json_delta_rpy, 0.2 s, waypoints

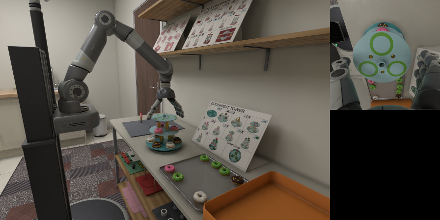R 543 -94 956, 0 0 -100, 99 -11 0, 152, tips 0 -105 168, 30 101 171, 0 101 172, -30 102 172. Base. Camera 52 -991 1246, 46 85 -24, 88 -48 0

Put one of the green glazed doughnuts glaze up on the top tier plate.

{"arm": {"position": {"x": 0.1, "y": 0.0, "z": 8.1}, "thumb": {"thumb_x": 0.0, "thumb_y": 1.2, "thumb_z": 1.5}, "index": {"index_x": 0.0, "index_y": 0.8, "index_z": 0.1}, "middle": {"middle_x": 0.0, "middle_y": 0.1, "middle_z": 0.4}, "ring": {"ring_x": 0.0, "ring_y": -0.9, "ring_z": -0.1}}}
